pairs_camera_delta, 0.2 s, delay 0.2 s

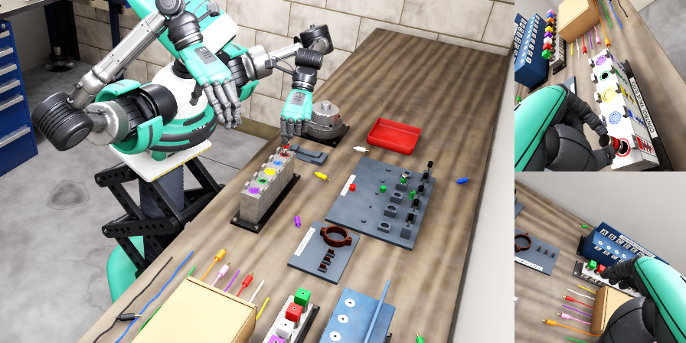R -88 -127 1052, -7 82 57, 78 40 -48, 96, tips 15 -12 123, 21 106 124, 4 106 125, -13 107 122, -28 104 102. L 81 -88 1391, -7 81 58, 28 -54 79, 5, tips 15 -33 124, 16 -60 125, 7 -45 63, -10 -43 56, -22 -42 51. Base. Camera 1744, 7 -82 -57

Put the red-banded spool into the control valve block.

R: position x=+0 y=+0 z=+0 thumb thumb_x=+0 thumb_y=+0 thumb_z=+0 | L: position x=-1 y=+10 z=+6 rotation rx=+0.0 ry=+0.4 rz=+0.3 grip=-5 thumb thumb_x=+1 thumb_y=-11 thumb_z=-4 index index_x=+2 index_y=+10 index_z=-3 middle middle_x=+0 middle_y=+0 middle_z=+0 ring ring_x=+0 ring_y=+0 ring_z=+0 little little_x=+1 little_y=+1 little_z=+0 | base forward=+0 left=+0 turn_left=+0.0
